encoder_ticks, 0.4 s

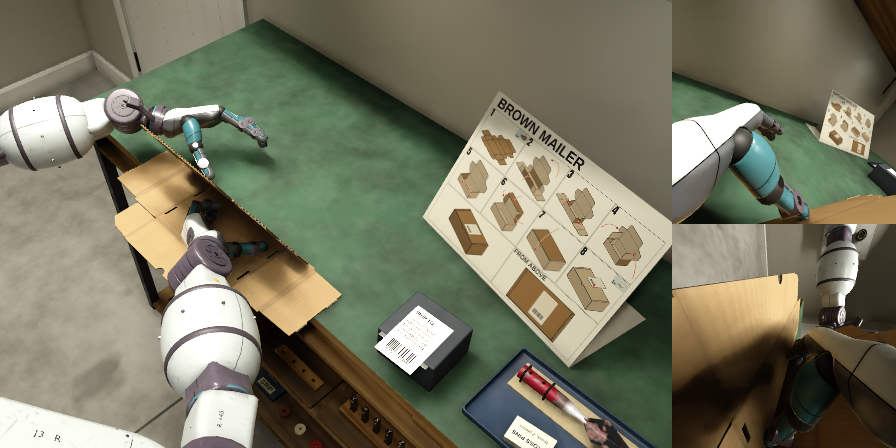R joints 72 46 -82 107 15 -17 -20, 723 -30 856, 84 12 -53, -11 99 4, 119, tips 19 -11 151, 27 130 153, 5 130 155. L joints 52 33 -35 81 98 -33 9, 828 100 911, 3 -90 -44, -99 4 -15, 119, tips 26 11 152, 30 -130 154, 6 -130 155. Torso joints 501. Base. Camera 243 -848 1866, 46 50 -73, 73 -69 -1
2863,2576,1116,3264,2215,1851,1824,119,19,-11,151,27,130,153,5,130,155,2640,2428,1653,2968,3165,1675,2146,119,26,11,152,30,-130,154,6,-130,155,501,0,0,2048

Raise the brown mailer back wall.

2861,2572,1114,3252,2215,1862,1824,105,25,-8,152,35,130,153,5,130,155,2689,2385,1666,2874,3187,1631,2098,119,28,14,150,30,-130,154,6,-130,155,500,0,0,2048
